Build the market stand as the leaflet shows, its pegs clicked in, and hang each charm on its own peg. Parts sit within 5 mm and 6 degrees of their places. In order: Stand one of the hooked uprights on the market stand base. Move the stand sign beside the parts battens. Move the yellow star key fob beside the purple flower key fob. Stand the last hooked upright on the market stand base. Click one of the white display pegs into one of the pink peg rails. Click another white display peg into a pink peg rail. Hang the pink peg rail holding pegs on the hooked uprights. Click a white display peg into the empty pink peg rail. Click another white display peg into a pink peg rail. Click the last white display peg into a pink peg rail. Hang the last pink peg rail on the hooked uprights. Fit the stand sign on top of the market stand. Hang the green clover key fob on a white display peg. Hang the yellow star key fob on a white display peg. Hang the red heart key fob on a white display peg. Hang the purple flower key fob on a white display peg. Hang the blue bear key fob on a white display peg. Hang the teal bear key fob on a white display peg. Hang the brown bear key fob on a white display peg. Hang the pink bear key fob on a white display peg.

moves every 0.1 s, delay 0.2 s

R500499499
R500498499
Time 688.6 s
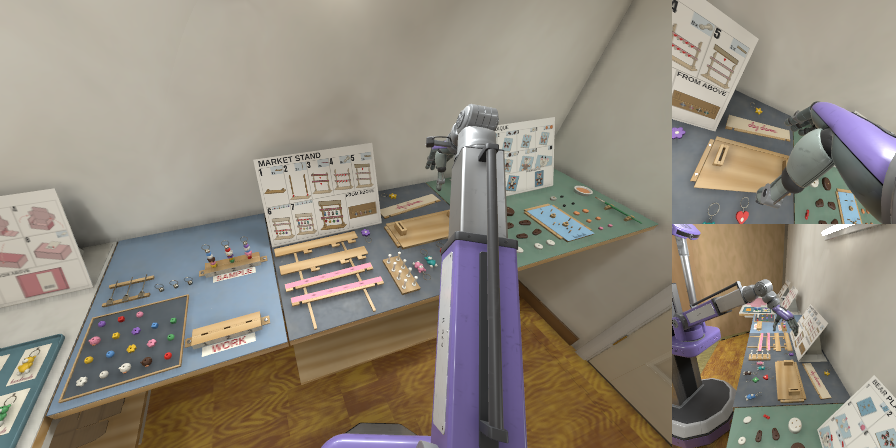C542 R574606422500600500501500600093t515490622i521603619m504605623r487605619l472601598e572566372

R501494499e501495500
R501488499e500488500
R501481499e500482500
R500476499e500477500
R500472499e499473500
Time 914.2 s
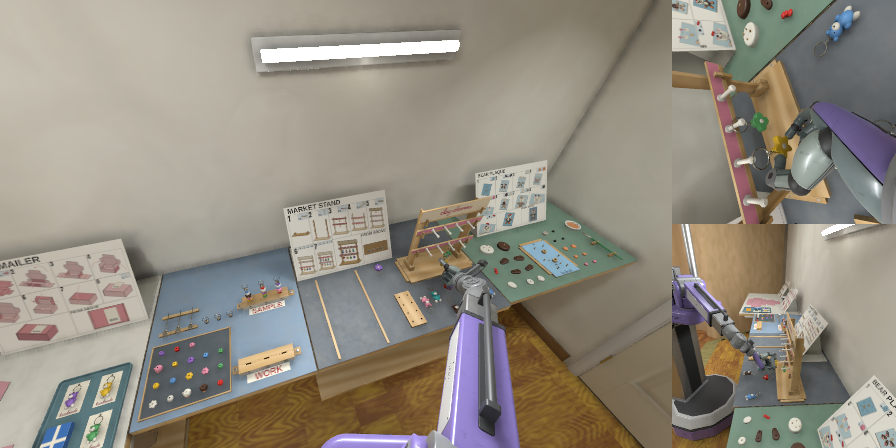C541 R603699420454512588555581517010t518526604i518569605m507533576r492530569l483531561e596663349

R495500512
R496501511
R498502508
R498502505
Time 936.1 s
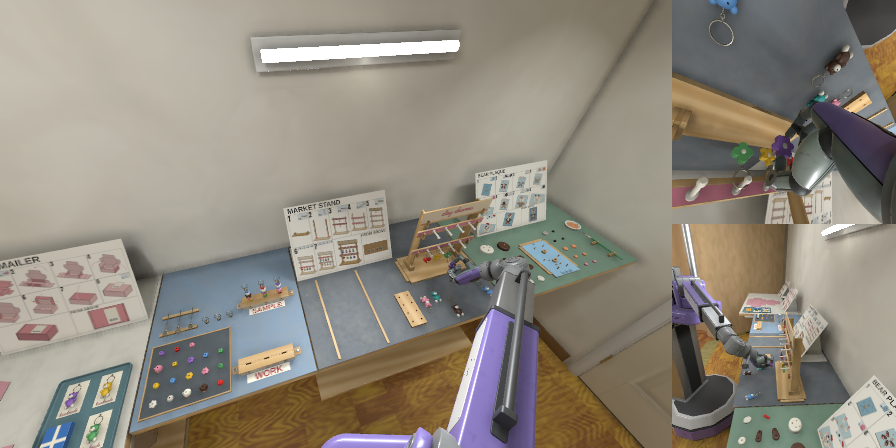C541 R611695416458518589458583464012t517525604i518570605m507533576r492529569l483531561e623654361

R528505518500509526500
R526505517501507523500
R520503514501505518500
R514502509501502512500
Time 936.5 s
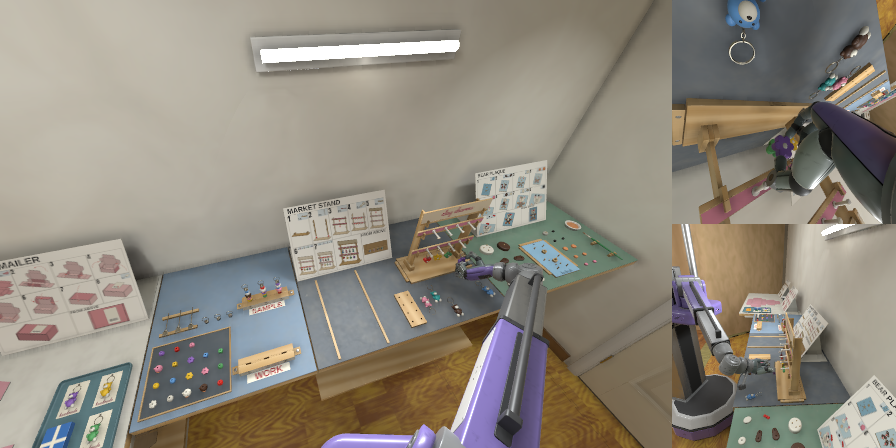C541 R623697424466506594427562470012t517525604i518570605m507533576r492529569l483531561e640665365

R507501505501501507500
R502500502
Rt501503499
Ri500497499l500500501
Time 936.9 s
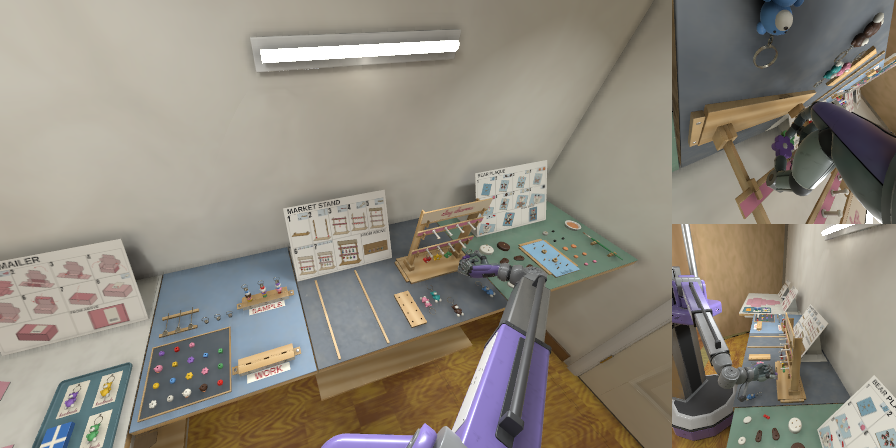C541 R628698427469500595418550473012t517525604i518570605m507533576r492529569l483531561e648672369

Rm500500501r499500500l500500502
hold
hold
hold
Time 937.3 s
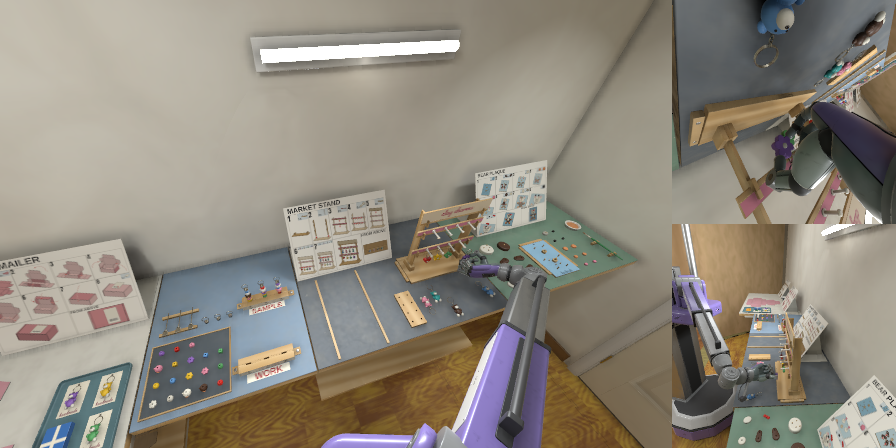C541 R628698427469500595418550473012t518525604i517570605m507533577r492529570l483531562e648673369

hold
R499499500
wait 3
R498499501499500498500
R495498503499499496500
R493497507499498495500
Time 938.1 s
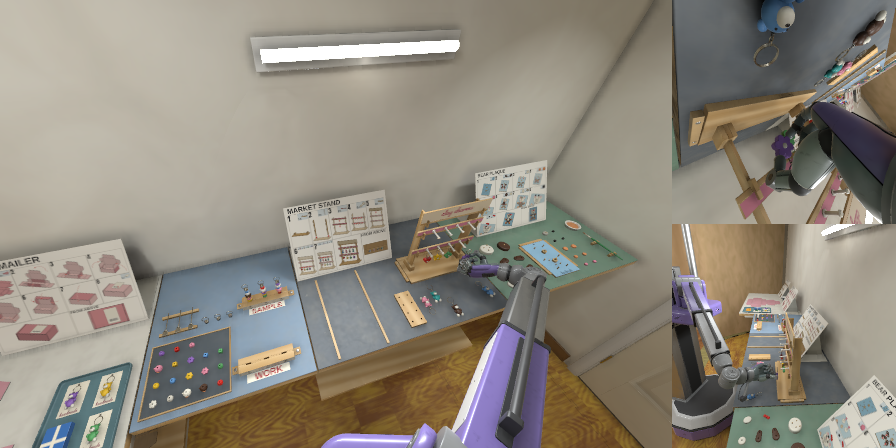C541 R628698428469500595418550473012t518525604i517570605m507533577r492529570l483531562e648673369

R493498511500498495500
R494499512
R495501511500500499500
R497502508
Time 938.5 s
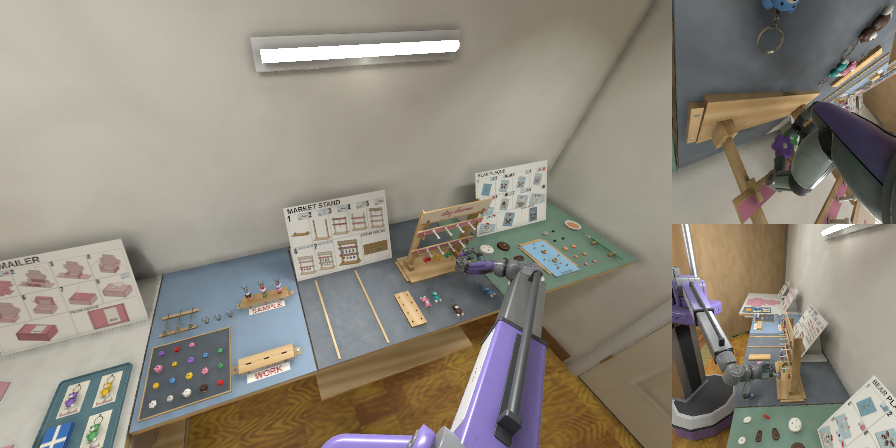C541 R625697431467503594422555471012t518525604i517570605m507533577r492529570l483531562e646670372

R499502505
hold
hold
hold
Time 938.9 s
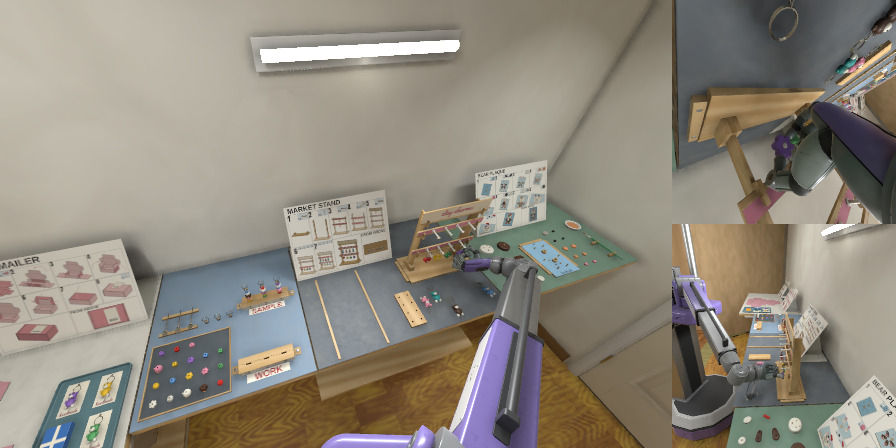C541 R624698434467503594422555471012t518525604i517570605m507533577r492529570l483531562e645671376

hold
R500499500
R501499501t499502500m500500501
R501499502
R501499502
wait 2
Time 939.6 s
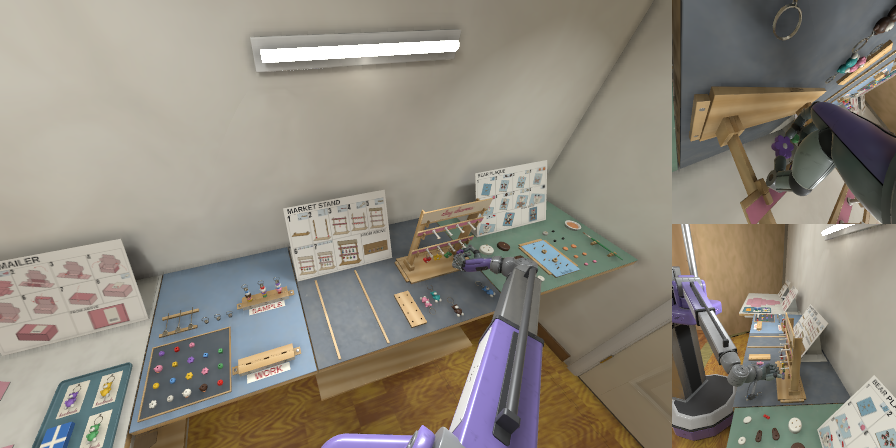C541 R625698435467503594422555471012t517525604i517570605m507533578r492529570l483531562e645671376

hold
Rt500501499i500498499
Rt501500500i500499500r500499500l501500500
Rt500499500i500501500r500499500l501500500
Ri500501500r500500499l499500500
Rt499498500i500501500r500501500l500500501
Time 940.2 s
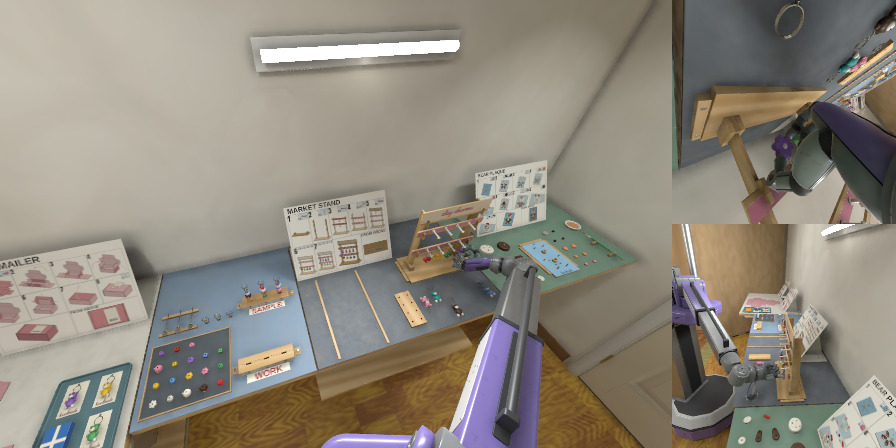C541 R625698435467503594422555471012t517525604i517570605m507533578r492529570l483531562e646671377

Ri500501500l500500501
Rt499496502i499505500
Rt500497501m500501504r500501503l500501502
Rm500502506l500502504
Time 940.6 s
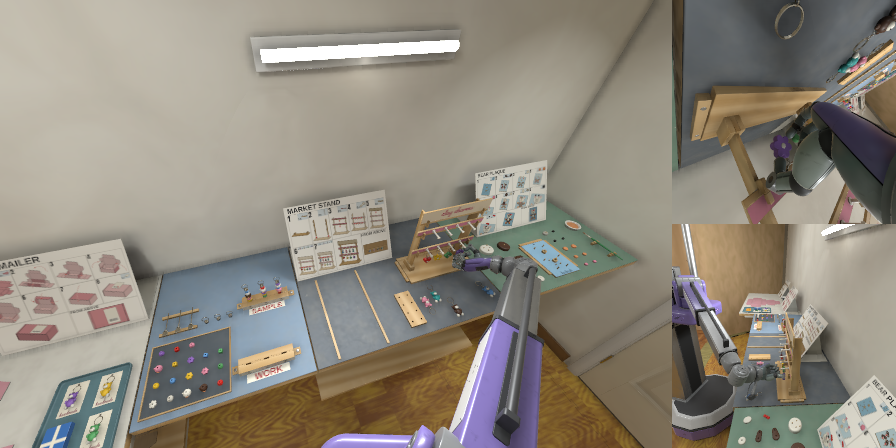C541 R625698435467503594422555471015t516523605i517572606m507533578r492530571l482531563e646671377

Rm500502507r500500504
Rm500502505r500501503
R500498499r500501503l500501502
R502498496r499501503l500500504
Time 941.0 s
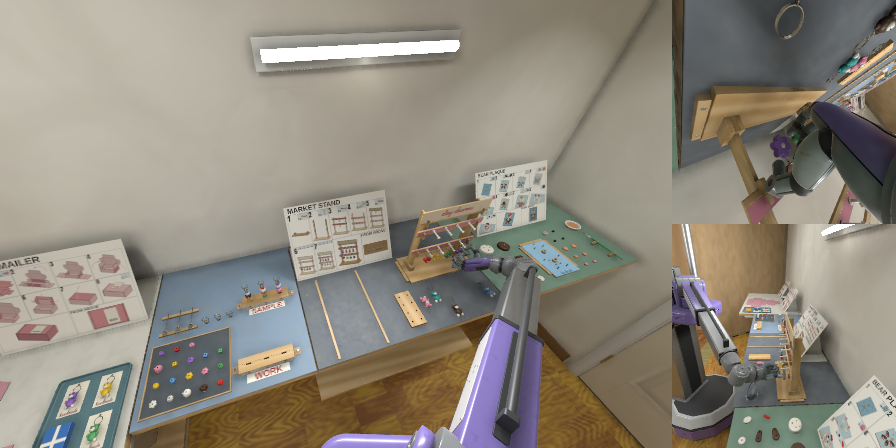C541 R625698435467503594422555471021t516520606i516576606m507535585r492530575l482532566e646671377

R503499490
R505500483500499498500r500500501
R508499476501497494500
R510499473501493487500
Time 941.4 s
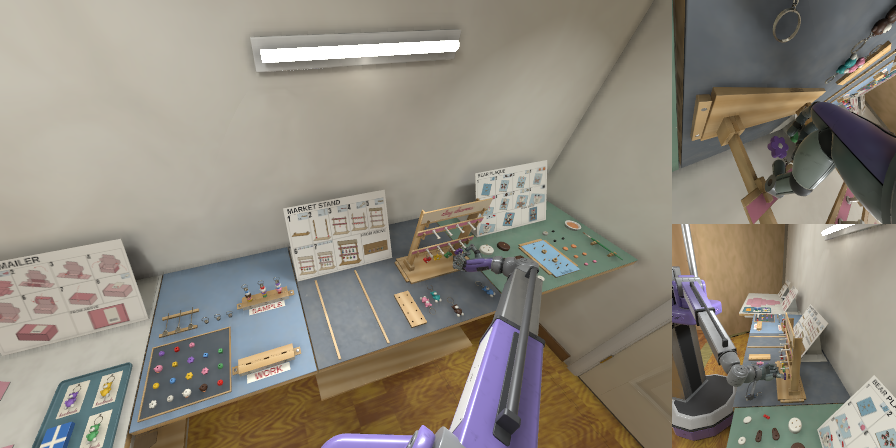C541 R626698434467503594422555471021t516520606i516576606m507536586r491531578l482532569e646671375

R511499474502489480500
R512499477502485474500
R512499480503482470500
R512498483502479468500
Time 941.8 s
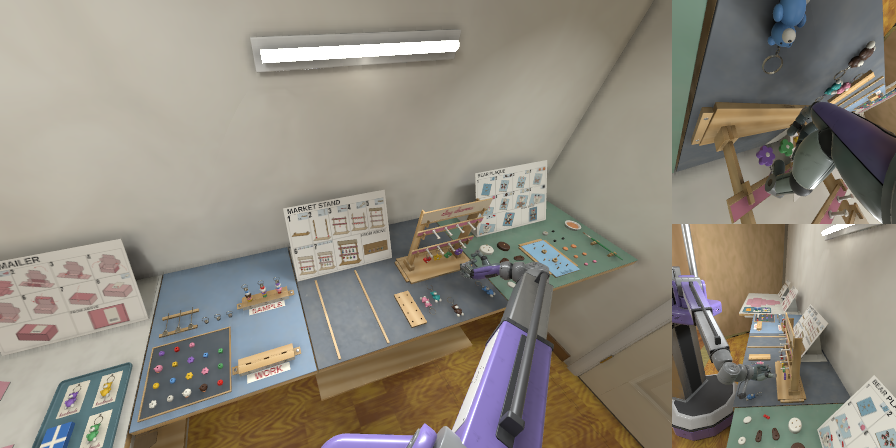C541 R629699424460507592434567466021t516520606i516577606m507536586r492531578l482532570e648667369

R512498484502478467500
R511497487501477468500
R511498488501476469500
R510498489499475470500
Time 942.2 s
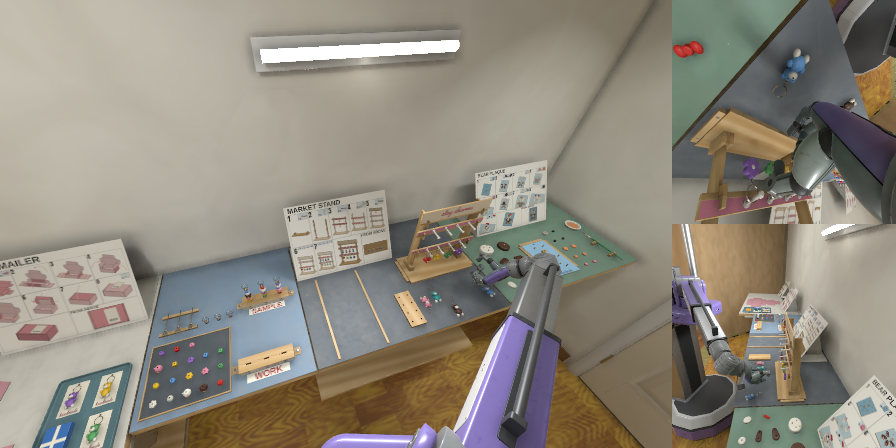C541 R633699416444523579476587457021t516520606i516577606m507536586r492531578l482532570e648656369

R510498490499474470500
R509497491498473471500
R509498492497473472500
R509499493496473472500
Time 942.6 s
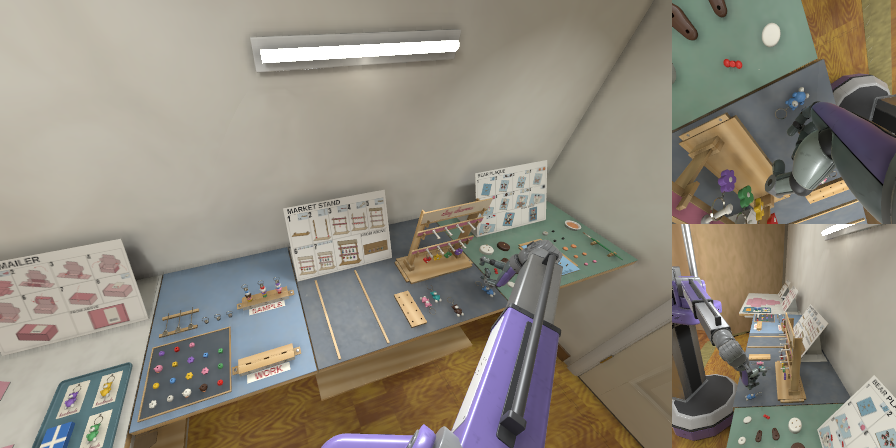C541 R637699411435548559526587458021t516520606i516577606m507536586r492531578l482532570e644647372

R507500494495472473500
R507500494494471474500
R506501495493471475500
R506502495492471475500
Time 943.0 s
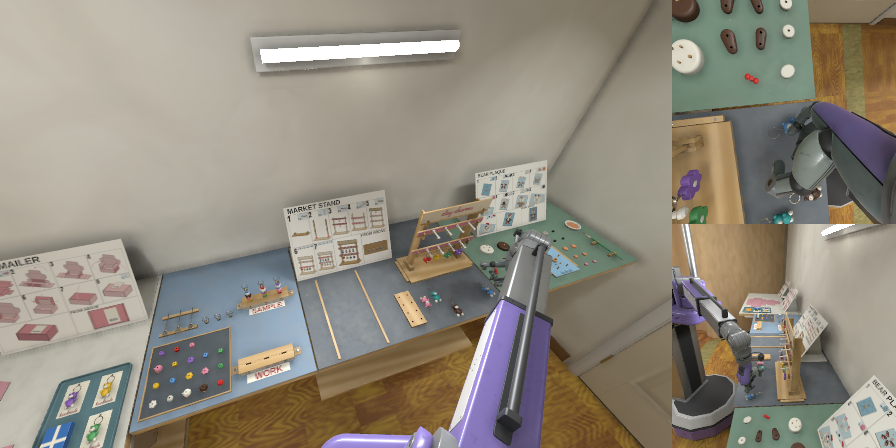C541 R641700407440573532568568473021t516520606i516577606m507536586r492531578l482532570e635642375

R505503495490471475500
R505504494489470476500
R505505494489470476500
R505507494488470477500
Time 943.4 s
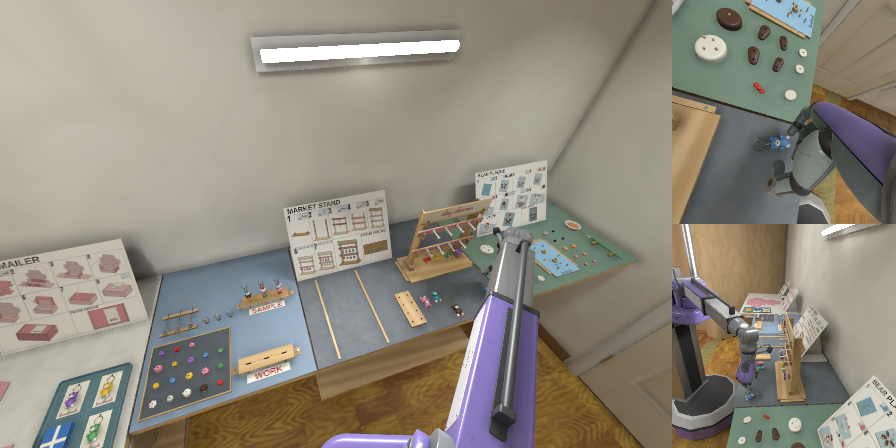C541 R645702404460592504592540499021t516520606i516577606m507536586r492531578l482532570e625642378

R504508494487471477500
R503509494487473479500
R502510494488475481500
R502508495491480485500
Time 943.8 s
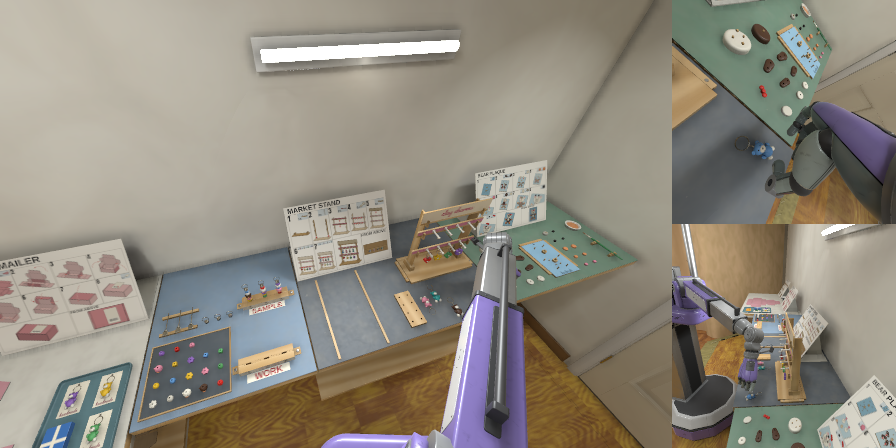C541 R649705400498597476593511536021t516520606i516577606m507536586r492531578l482532570e612649377

R501506496494486490500
R500503497496492495500
hold
hold
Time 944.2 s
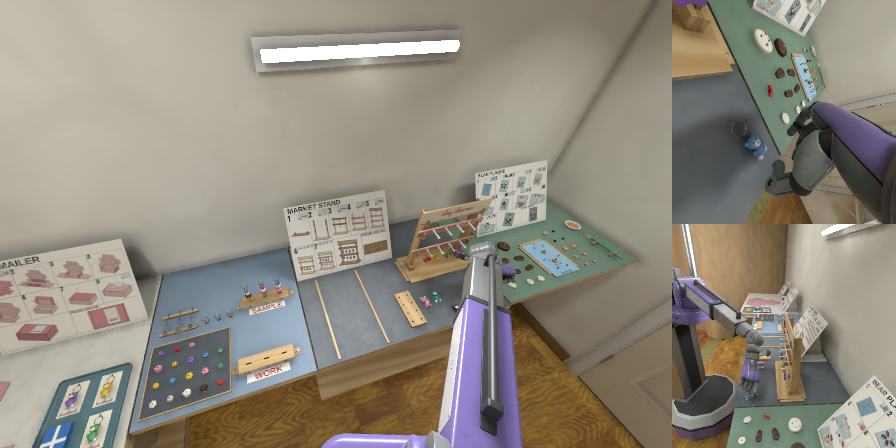C541 R650708398521592468583501556021t516520606i516577606m507536586r492531578l482532570e607654374

hold
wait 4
R499503501t500501500i500499500
R498508503501500499500t500503499i500496499m500500499r500500498l501500499
R497515506t500501499i500498499m500500501r500500499l500500501
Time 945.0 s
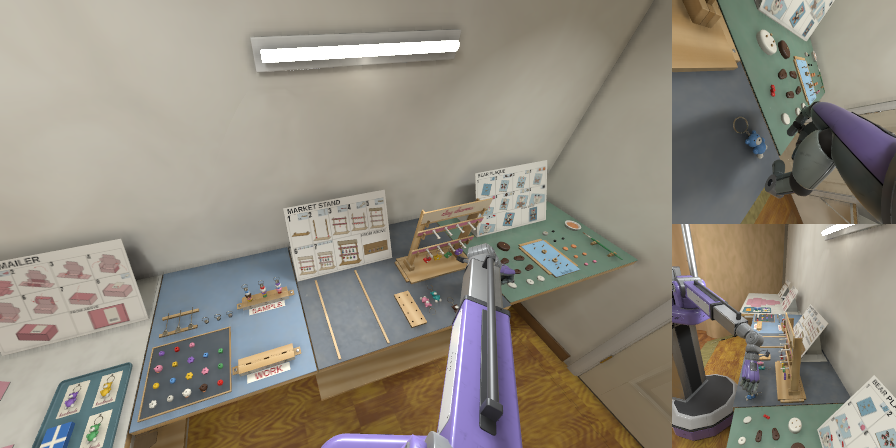C541 R650708398523591467581501559021t516520606i516577606m507536586r492531578l482532570e607655374

R496520507501501500500t500501499i500498499m499500500l500500501
R496522505t500503499i500496499m500499498r500499497l501500499
R497520503t500501500i500499500m500501500r499500500l500500501
R498514501m500501501
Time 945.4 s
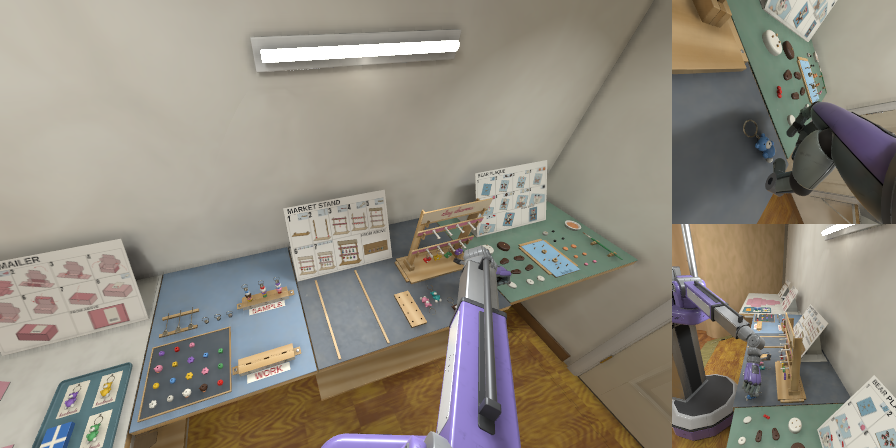C541 R649715400523592467581500558018t516522605i517574605m506536586r492531578l482532570e606662376

R499510500i500501501r500500501
Rm500500501
hold
hold
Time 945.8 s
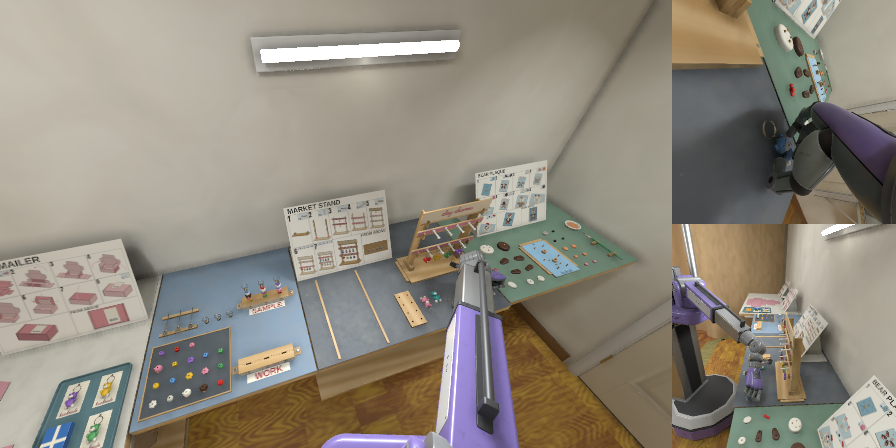C541 R648720401523592467582500558017t516523605i517573605m506537586r491531578l481532571e605665377

Rt501502499i500498500
Rt501505499i500495500
Ri500495500
Ri501495500
Rt500502500i501495499
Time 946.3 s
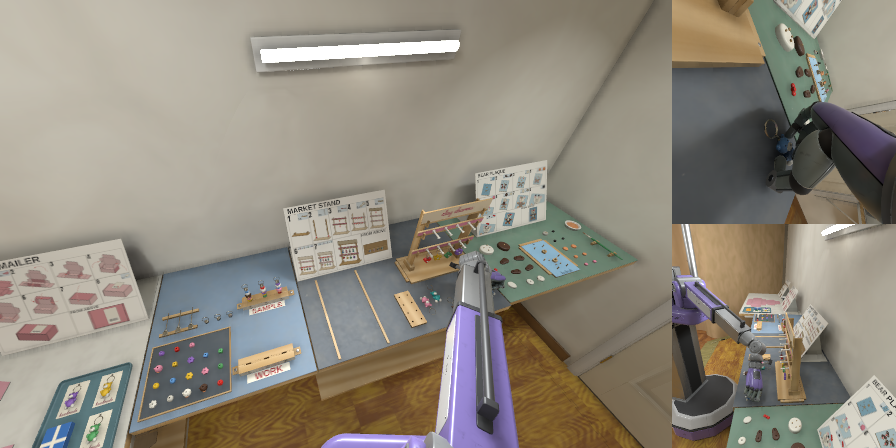C541 R648720401523592468581500558013t517526604i517570605m506536587r491531578l481532571e605665377

Rt500502500i501495499
Rt500502500i500495499
Rt500503500i500495499
Rt500501500i500499500
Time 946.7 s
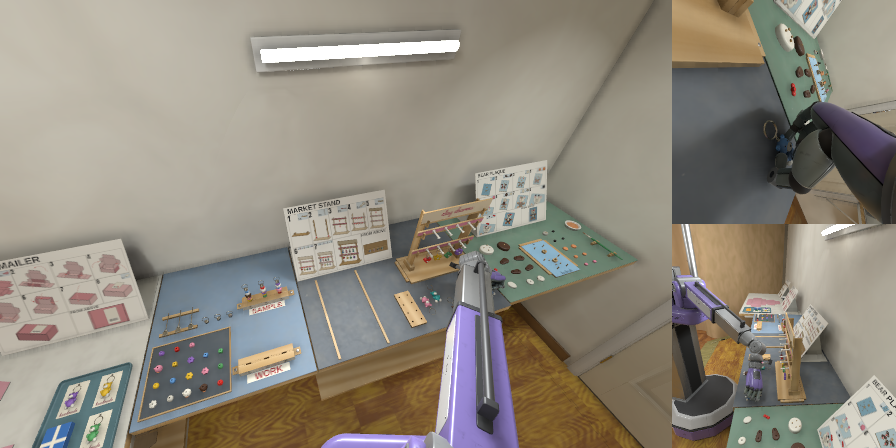C541 R648720401523592468581500558006t517529604i518564605m506536587r491531578l481532571e605665377

Rt500501499i500498499m500500499r500500498l501500499
Rt501503498i501496498m500498496r500499496l502500497
Rt501504498i501495497l502499496
Rt500506498i501493497m500498496r500499496l502499496
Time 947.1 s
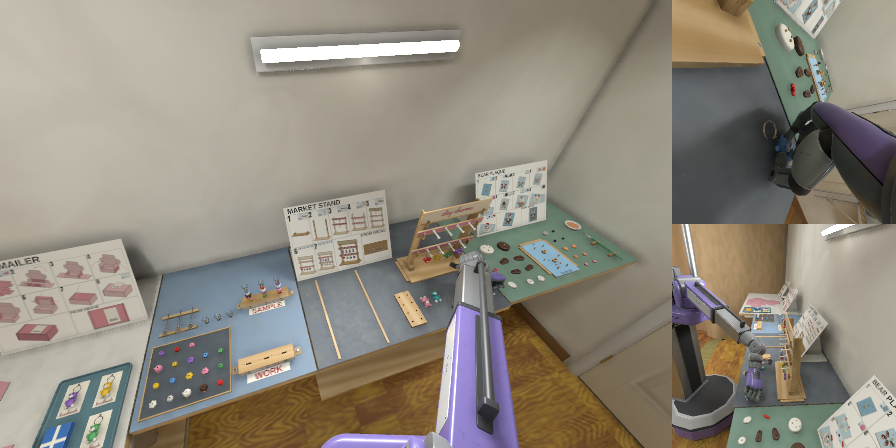C541 R648720401523592468581500558005t517530604i518563605m506536586r491531578l482532570e605665377

R500497499t500504499i501494498m500498496r500499496l502499496
R500493499t500502500i501496499m500498496r500499496l501499496
R500484499m500499496r500499496l501500497
R500474500m500499497r500499496
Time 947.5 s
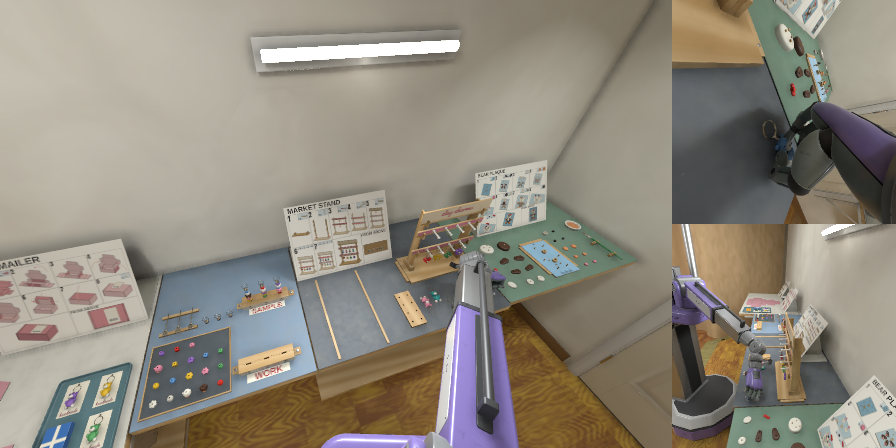C541 R648719401523592468581500558001t518531604i518562605m507533580r492530573l483530564e605665377

R500466500m500500497l500501499
R500463499
R500469499
R500479499
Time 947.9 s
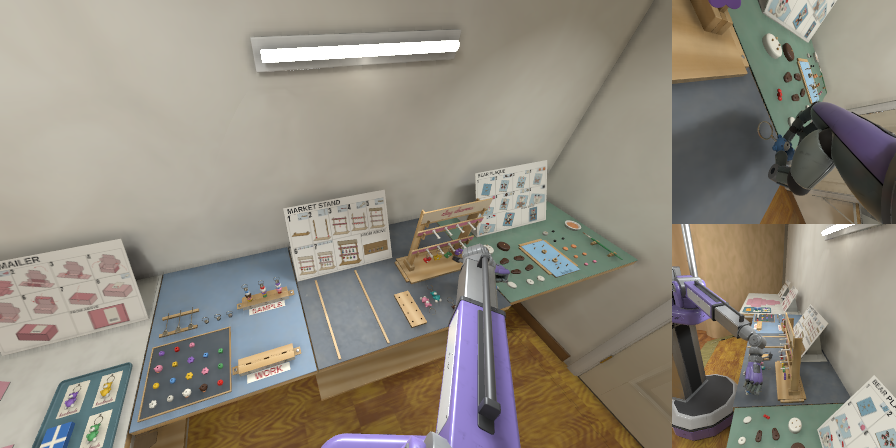C541 R648710401523592468581500558001t518532605i519562605m507533577r492529570l483531561e605658376

R500489500
hold
R500499499
hold
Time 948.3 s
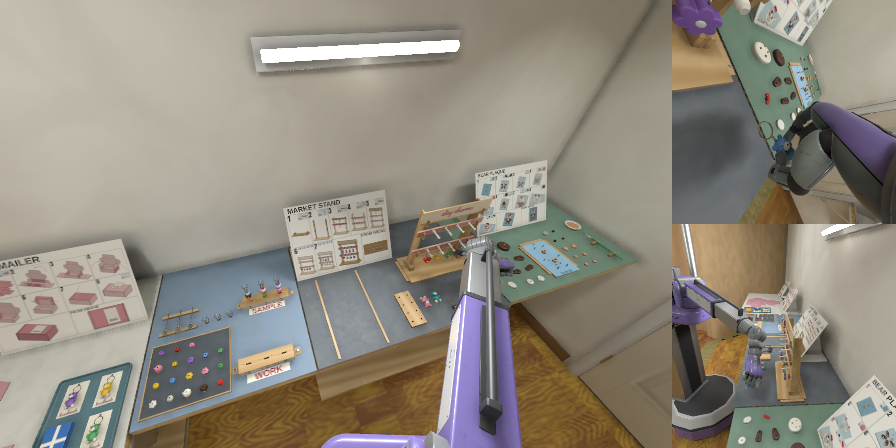C541 R648702401523592468581500558001t518532605i519562605m507533576r492529570l483531561e605650376

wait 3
B499494500
B497483500
B494470500
B492459500
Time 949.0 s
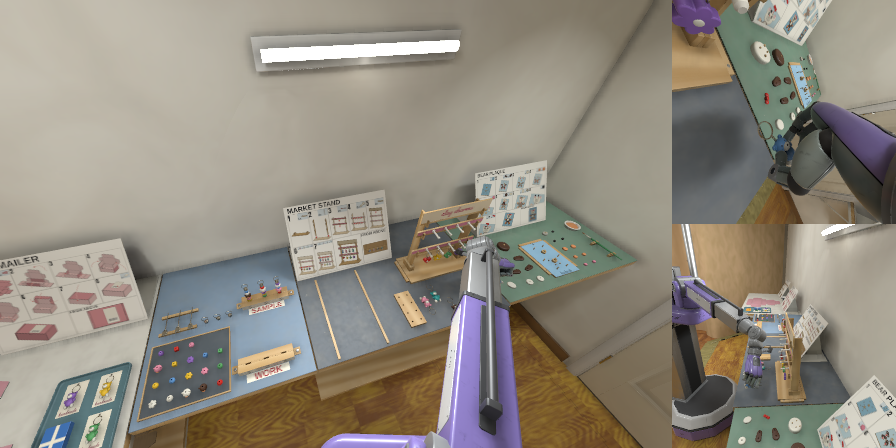C541 R650702401524592468581500558001t518532605i519562605m507533576r492529570l483531561e606650376

B490449500
B489441500
B487435501
B485432501
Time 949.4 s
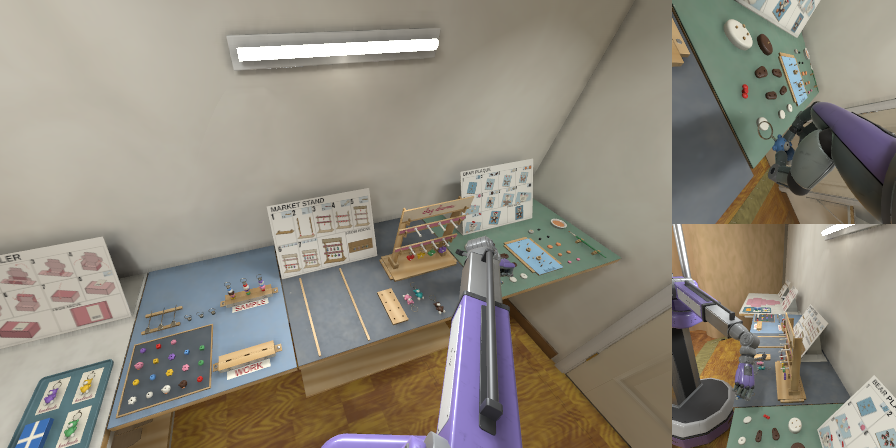C542 R653699399523591467582500558001t518532605i519562605m507533576r492529570l483531561e607646374

B486432501
Rt499502498r500501498l501500501 B488436500
B490442500
B491450500
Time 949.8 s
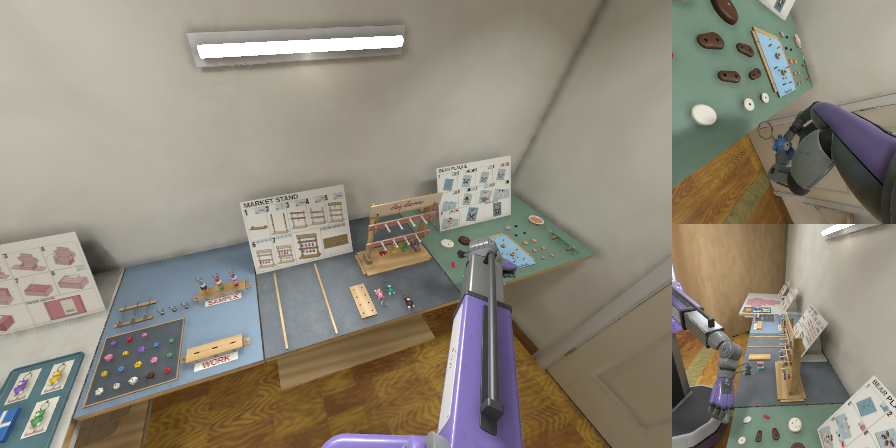C542 R652702393523592468581500559001t518532605i519562605m507533576r492529570l483531561e605649366

B492458500
B495470500
B498484500
hold
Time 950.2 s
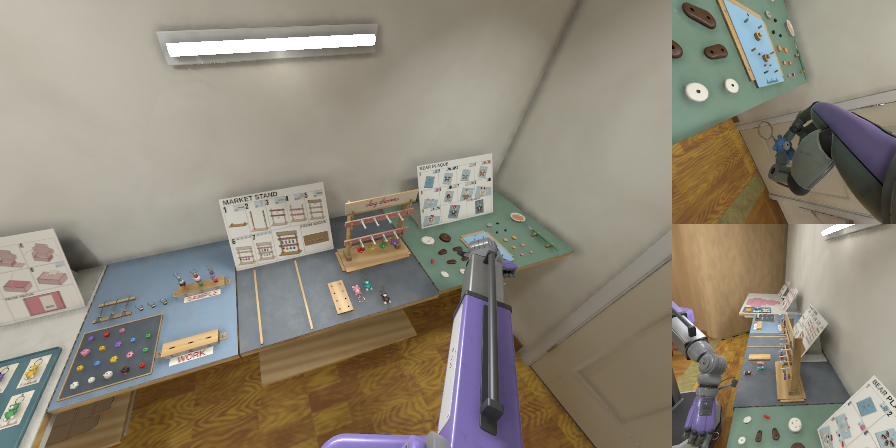C542 R651697390523592468582500558001t518532605i519562605m507533576r492530569l483531561e605643363

hold
hold
hold
hold
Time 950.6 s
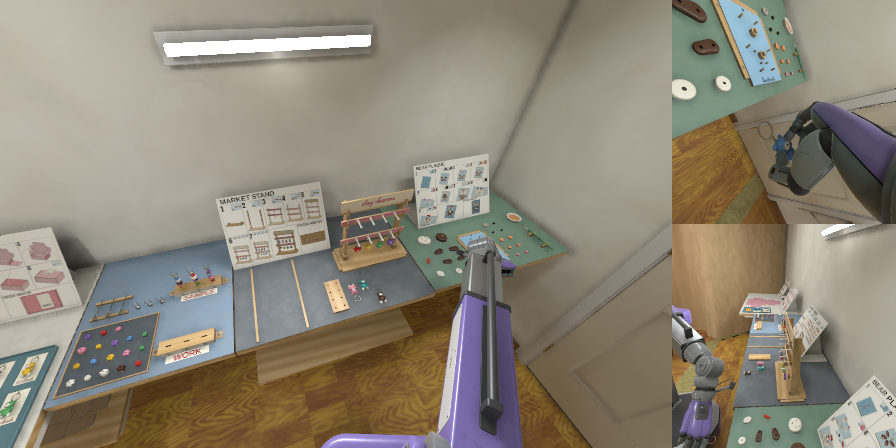C542 R645700397523592468581500558001t518532605i519562605m507533576r492530569l483531561e602647369

hold
R496499500502498501500
R491498502504496503500
R482497505508493505500
R474496509512491508500
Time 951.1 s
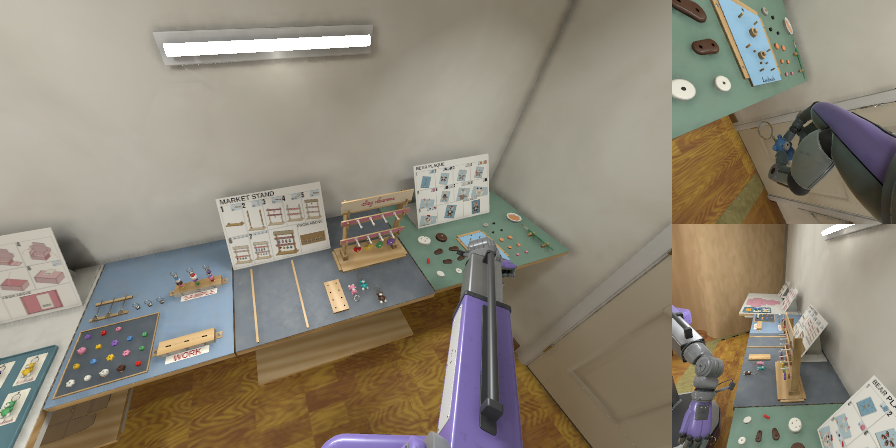C542 R644701393523592468581500559001t518532605i519562605m507533576r492530569l483531561e601647365

R465494511517488510500
R459493513520487512500t499503497m500500499r500500498
R453492514522487513500i501495497m500500498r500500496l500500499
R451491515523488513500t499504497i501494497m500500497l501500498
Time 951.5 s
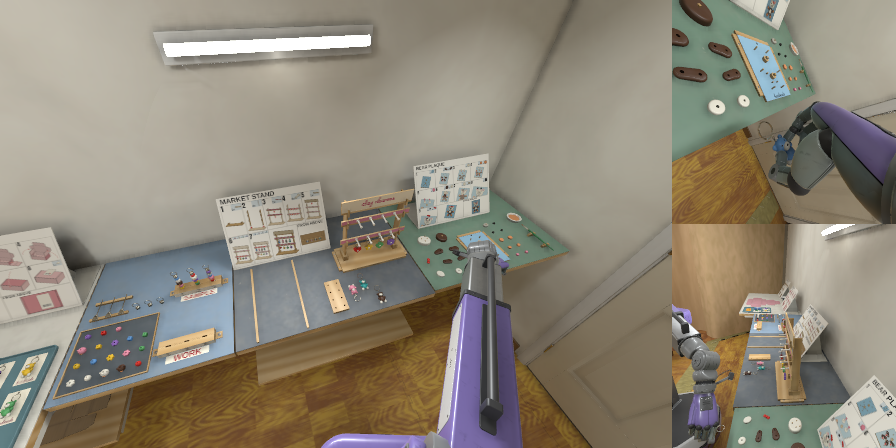C542 R635700397517597484574498568001t518532605i519562605m507533576r492530569l483531561e597645358

R449491515524490513500i501493496m500500496r500499496l501500497
R447492515525491513500t499505496m500500496r500500496
R445492515525494514500l500500499
R445490514525496514500r499500497
